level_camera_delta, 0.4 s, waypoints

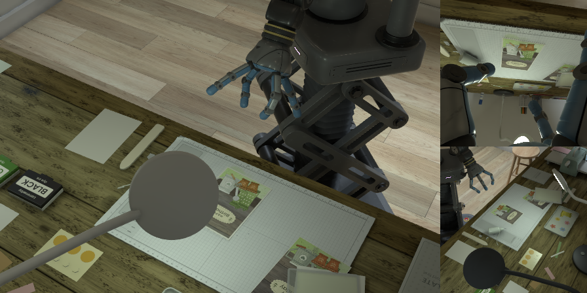R 59 718 835, -31 80 -51, 41 -38 -83, 66, tips 0 -40 120, 96 0 109, 0 39 120, -96 0 109. Camera 857, 0 70 72, 100 1 0

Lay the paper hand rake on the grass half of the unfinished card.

done
